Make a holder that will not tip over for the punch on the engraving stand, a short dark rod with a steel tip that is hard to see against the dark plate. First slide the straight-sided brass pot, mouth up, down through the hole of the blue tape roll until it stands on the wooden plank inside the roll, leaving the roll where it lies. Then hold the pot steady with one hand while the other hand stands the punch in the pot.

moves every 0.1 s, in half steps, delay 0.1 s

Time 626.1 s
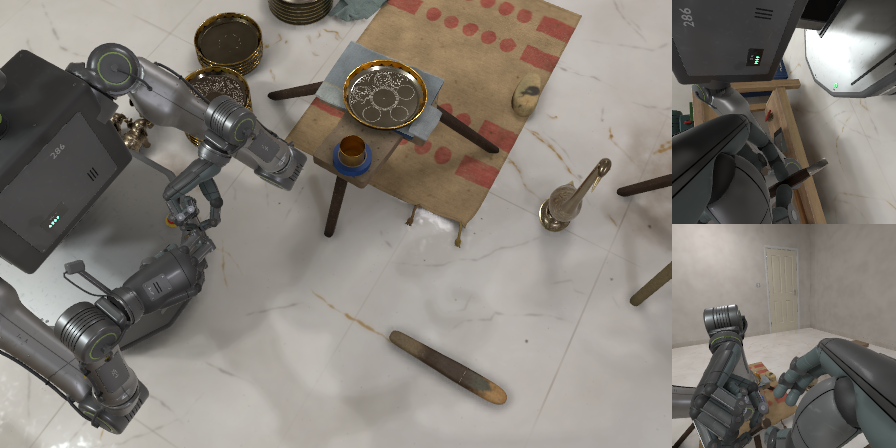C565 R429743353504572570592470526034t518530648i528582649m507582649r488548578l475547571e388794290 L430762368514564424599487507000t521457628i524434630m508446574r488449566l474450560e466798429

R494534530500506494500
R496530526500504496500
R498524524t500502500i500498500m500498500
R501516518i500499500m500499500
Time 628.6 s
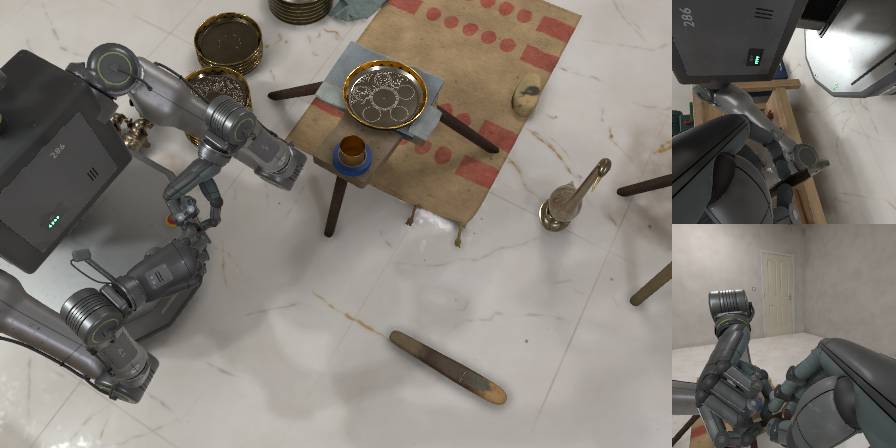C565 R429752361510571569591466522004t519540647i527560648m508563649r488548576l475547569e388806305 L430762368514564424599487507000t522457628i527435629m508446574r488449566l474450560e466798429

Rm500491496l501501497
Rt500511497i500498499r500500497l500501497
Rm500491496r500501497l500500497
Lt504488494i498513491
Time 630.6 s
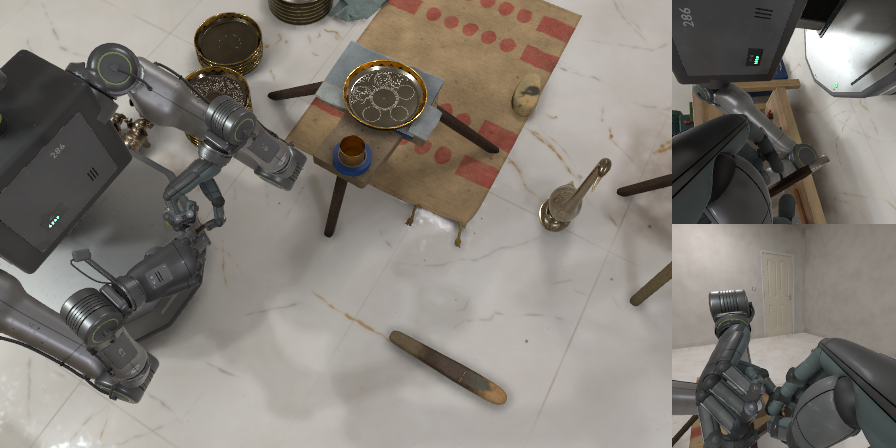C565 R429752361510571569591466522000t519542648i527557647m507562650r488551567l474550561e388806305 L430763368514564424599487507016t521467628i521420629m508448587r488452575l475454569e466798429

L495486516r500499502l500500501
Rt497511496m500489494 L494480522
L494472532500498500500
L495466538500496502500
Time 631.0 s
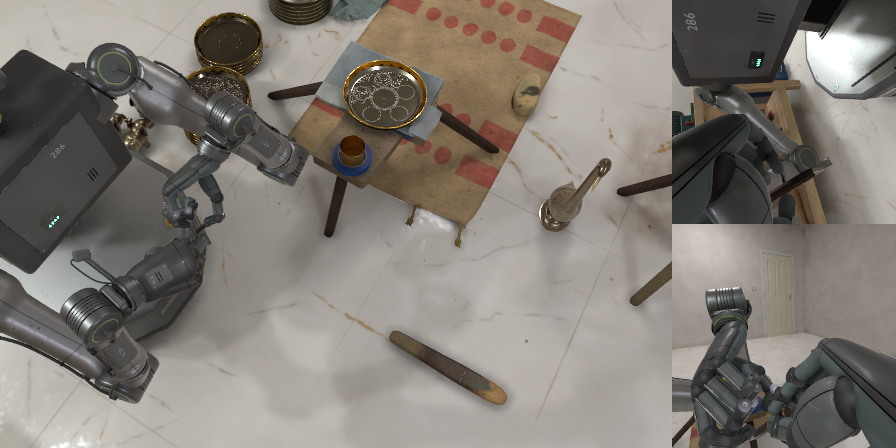C565 R429752361510571569591466522000t519542648i527557647m507562650r488551567l474550561e388806305 L430761369514564424599487507015t520467628i521421629m508448588r488452578l474454571e468795432

Ri500499500m499490495 L499468540502490506500
L506474534503486510500
L514484525507478517500
L521492513509472521500
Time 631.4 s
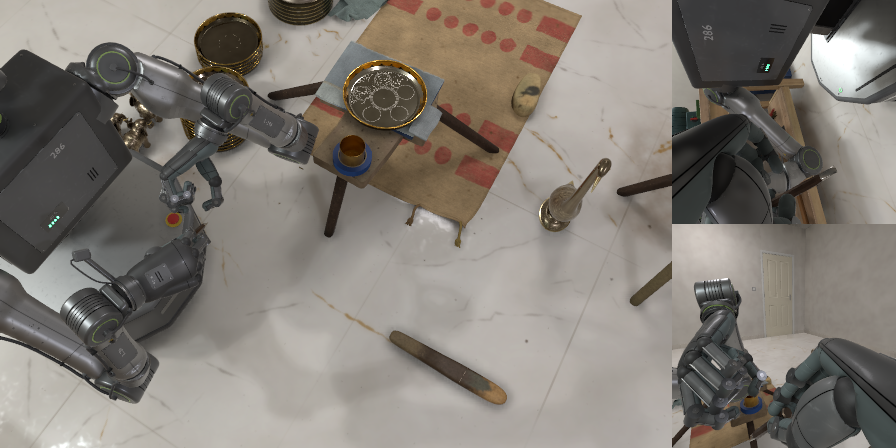C565 R429752361510571569591466522001t519541647i527557647m508562650r488551567l474550561e388806305 L430756376516565426599489512015t520467628i521421629m508448588r488452578l474454571e475787443

Rm499489494 L528500506508466525500
L530506500508464525500
L532508500508462525500
L532508498508464525500
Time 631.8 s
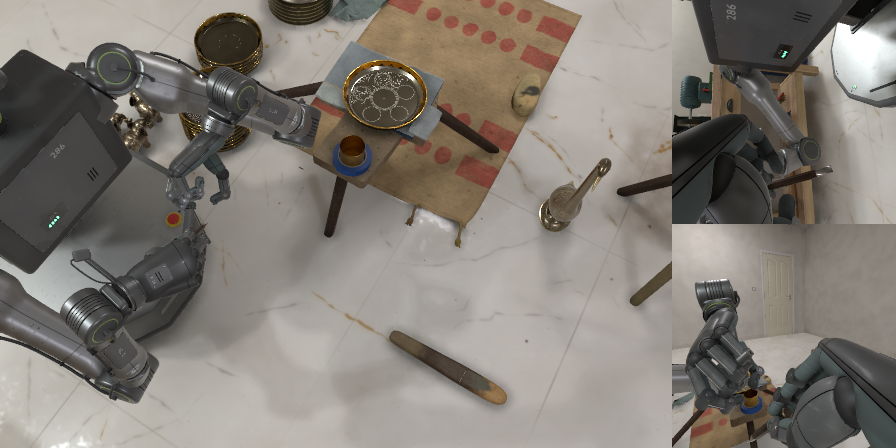C565 R429752361510571569591466522001t519541647i527557647m508562650r488551567l474550561e388806305 L435756378520571432595502530015t520467628i521421629m508448588r488452578l474454571e476786451

L532508498508464527500
L532510500508464527500
L534510500506462526500
L534508500506462526500
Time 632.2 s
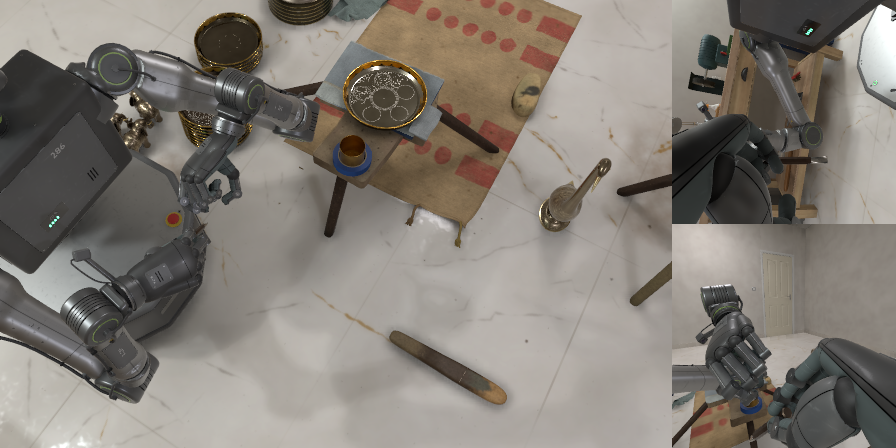C565 R429752361510572569591466522001t519541647i527557647m508562650r488551567l474550561e388806305 L440758379522577440587513548015t520467628i521421629m508448588r488452578l474454571e475788457

L534508500504462528500
L534508500504462528500
L534510502504462528500
L536510502504464526500
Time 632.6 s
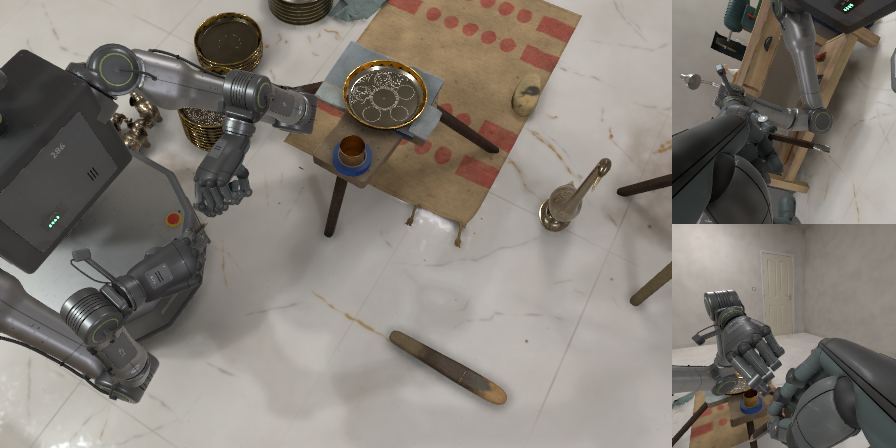C565 R429752361510571569591466522001t519541647i527557647m508562650r488551567l474550561e388806305 L447760379521583448568526568015t520467628i521421629m508448588r488452578l474454571e474790463

L538510505504464526500
L538512507504462526500
L537512509502460526500
L537516513502460526500
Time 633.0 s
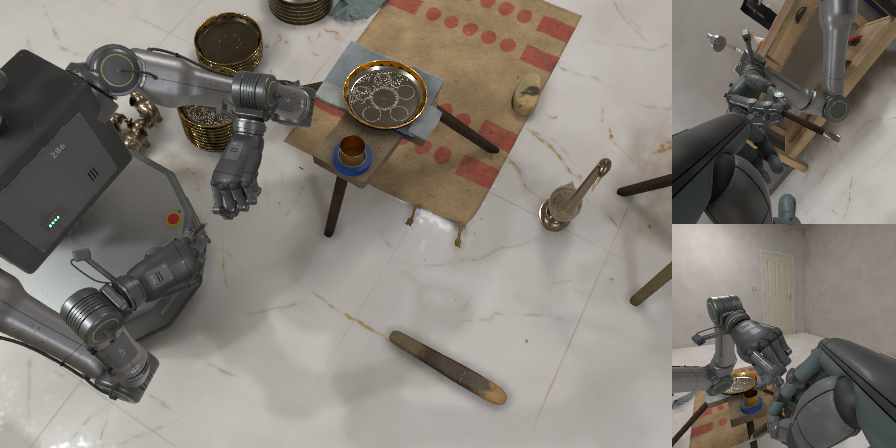C565 R429752361510572569591466522001t519541647i527557647m508562650r488551567l474550561e388806305 L452762380517587454550533580015t520467628i521421629m508448588r488452578l474454571e473791469

L537516515502460526500
L539518519502462524500
L539518521500460524500
Rt496511497 L539520523500460524500
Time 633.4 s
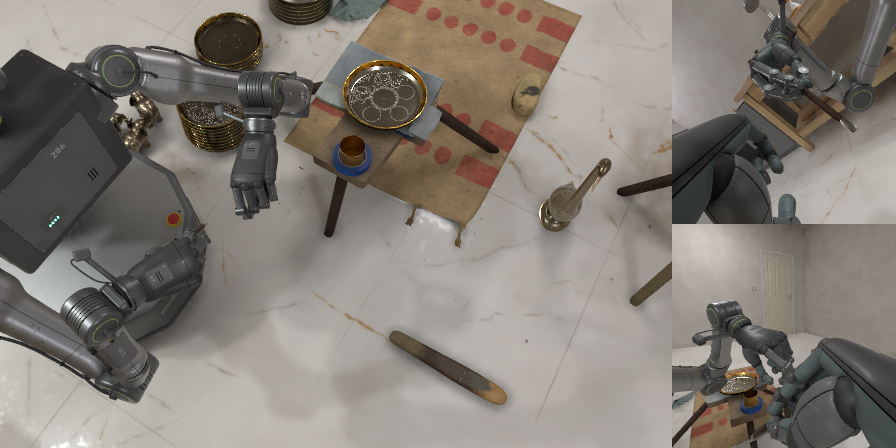C565 R429752361510572569591466522001t519541647i527557647m508562650r488551567l474550561e388806305 L460766383513591459520538590015t520467628i521421629m508448588r488452578l474454571e471792477

L539520523498460524500
L538520525500460524500
L540518525498460522500
L540520527498460522500
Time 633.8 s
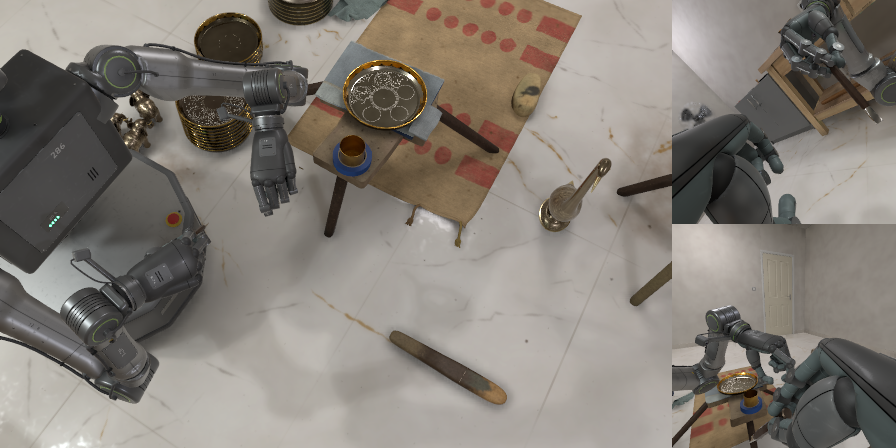C565 R429752361510571569591466522001t517540648i527556647m508562650r488551567l474550561e388806305 L467769387508592461493539592015t520467628i521421629m508448588r488452578l474454571e468793487

Rt498512496m499488493 L542520529496460522500
L542520531496460522500
L542520533496460522500
Rm498490494 L542520533494460522500
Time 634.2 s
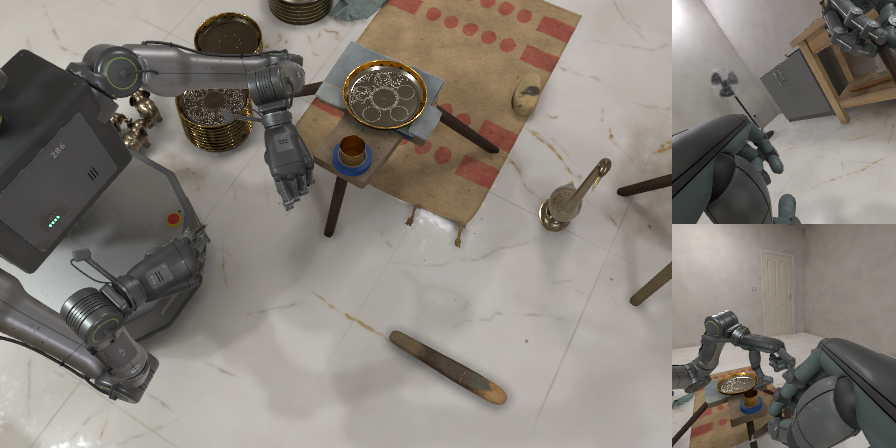C565 R429752361510571569591466522001t518540648i527556647m509562650r488551567l474550561e388806305 L473773391505592462469538587015t520467628i521421629m508448588r488452578l474454571e465792496

L542522535494460522500
Rt499513496i500501500m497489494 L541524539493458520500
Rm498487494 L539524543493458520500
L539526547493458518500
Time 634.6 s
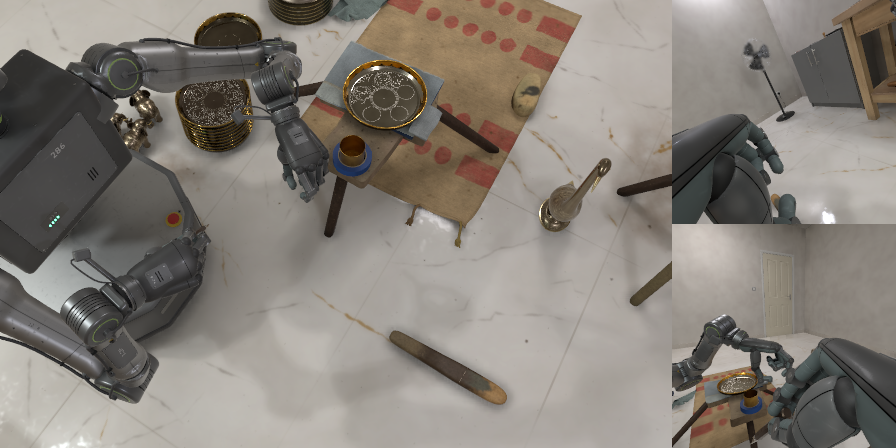C565 R429752361510571569591466522001t517540648i527557647m508563650r488551567l474550561e388806305 L481777398502591459442534574015t520467628i521421629m508448588r488452578l474454571e460791506

Rt499511497i499498499m500488493 L537528551495458518500
L536530553495458518500
L534530556493458516500
Rm497490494 L534532560493458516500
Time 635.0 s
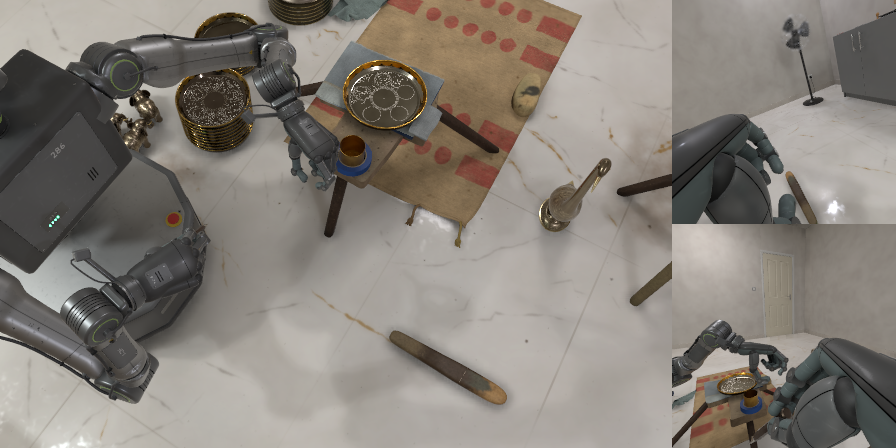C565 R429752361510571569591466522002t518540648i527556647m509562649r488551567l474550561e388806305 L488782407502590456422529555015t520467628i521421629m508448588r488452578l474454571e455789516

L532532564493458514500
Rt499513496m498488494 L531532566493458514500
L531532568491458513500
L531532568491458511500
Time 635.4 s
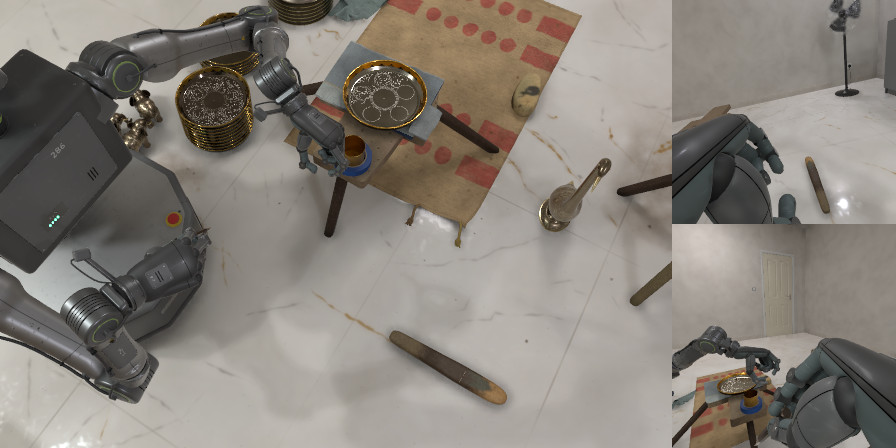C565 R429752361510571569591466522001t518540648i526556647m507562649r488551567l474550561e388806305 L493787416505588453410524536015t520467628i521421629m508448588r488452578l474454571e448784527

L531534572489458511500
Rm497489494 L529534574489458509500
L527536580489458509500
Rm498488493 L522536584489458509500
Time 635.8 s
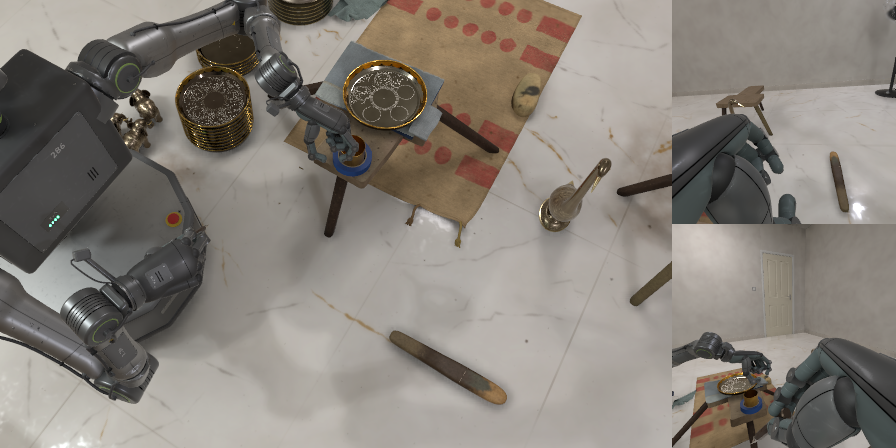C565 R429752361510571569591466522001t518540648i526556647m509562650r488551567l474550561e388806305 L500794429511585449402518507015t520467628i521421629m508448588r488452578l474454571e440778537

L518540589489456509500
L513542595489456507500
L507548603489456507500
Rm499490494 L503550606489456507500
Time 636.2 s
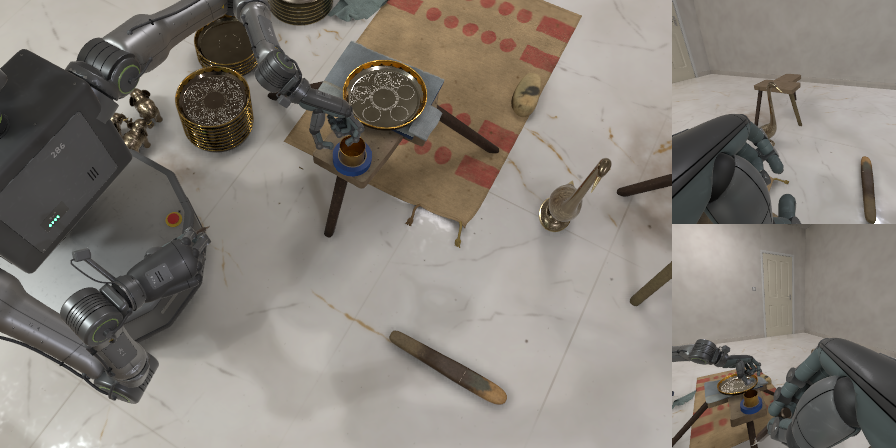C565 R429752361510571569591466522001t518540648i526556647m508562649r488551567l474550561e388806305 L504801444520582447403512481015t520467628i521421629m508448588r488452578l474454571e432769547

L498552610487458507500
L495552608487458507500
Ri501500500m498488494 L493546598488464505500
L492538580490468503500
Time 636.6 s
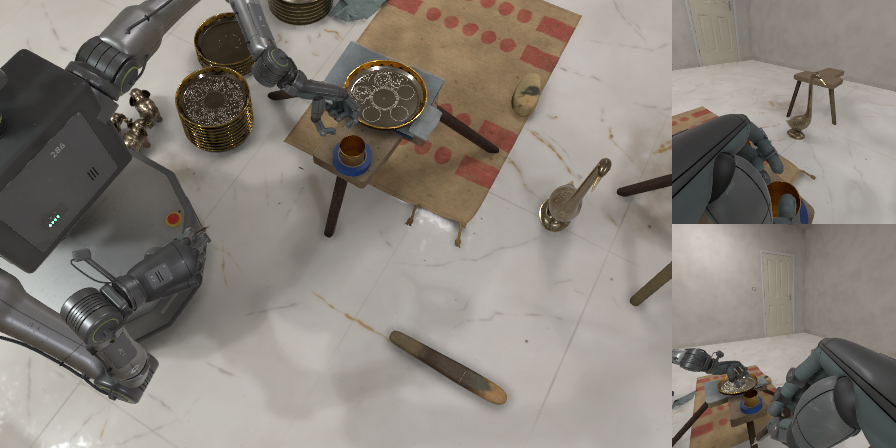C565 R429752361510571569591466522001t518540648i526556647m509562649r488551567l474550561e388806305 L504810463530579447410505457015t520467628i521421629m508448588r488452578l474454571e424755554

L494526558492478503500
L493516538494484502500
L496506522
hold
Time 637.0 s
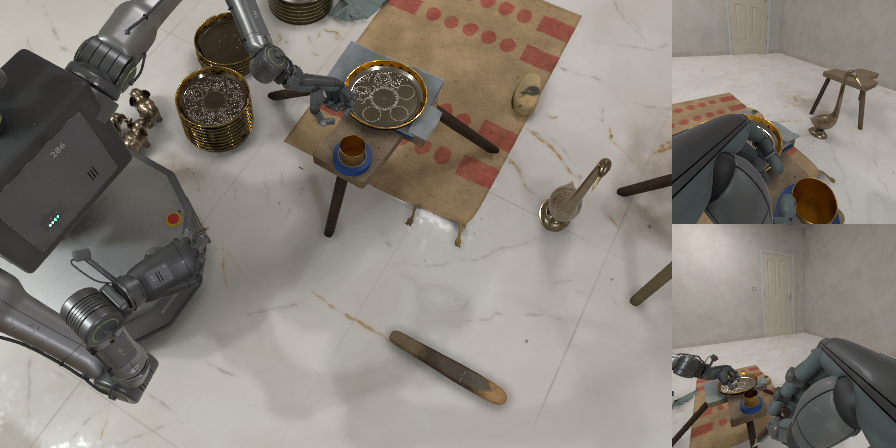C565 R429752361510571569591466522001t518540648i528557647m508562649r488551567l474550561e388806305 L503816474537577447418500443015t520467628i521421629m508448588r488452578l474454571e420749556

L498498504
hold
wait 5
L498494500
hold
